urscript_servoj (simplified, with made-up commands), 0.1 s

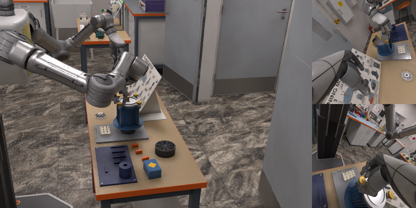R joints 60 40 -60 103 104 -76 -61, 532 -47 209, 0 0 -100, -62 79 0, 29, tips 15 28 134, 26 73 135, 6 73 135, -11 43 69. L joints 23 45 1 122 71 -95 -10, 564 319 308, 0 1 -100, -63 78 1, 18, tips 16 -27 122, 17 -75 123, 7 -47 80, -11 -43 71. Torso joints 854. Base. Camera 335 -1644 963, 21 88 -43, 98 -22 4
right: servoj([1.0503, 0.7022, -1.0497, 1.7989, 1.8120, -1.3273, -1.0690])
right: rq_move(184)
right: set_thumb([0.015, 0.028, 0.134])
right: set_index([0.026, 0.073, 0.135])
right: set_middle([0.006, 0.073, 0.135])
right: set_ring([-0.011, 0.043, 0.069])
left: servoj([0.4047, 0.7932, 0.0088, 2.1352, 1.2464, -1.6643, -0.1728])
left: rq_move(211)
left: set_thumb([0.016, -0.027, 0.122])
left: set_index([0.017, -0.075, 0.123])
left: set_middle([0.007, -0.047, 0.080])
left: set_ring([-0.011, -0.043, 0.071])
set_torso([0.854])
set_base([0.000, 0.000, 0.0000])

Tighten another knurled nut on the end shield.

right: servoj([1.0862, 0.6983, -1.0289, 1.7922, 1.8468, -1.3614, -1.0626])
right: rq_move(186)
right: set_thumb([0.015, 0.028, 0.135])
right: set_index([0.025, 0.073, 0.136])
right: set_ring([-0.011, 0.043, 0.071])
left: servoj([0.4044, 0.7933, 0.0092, 2.1343, 1.2468, -1.6639, -0.1738])
left: set_thumb([0.015, -0.027, 0.122])
set_base([0.000, 0.000, -0.0004])
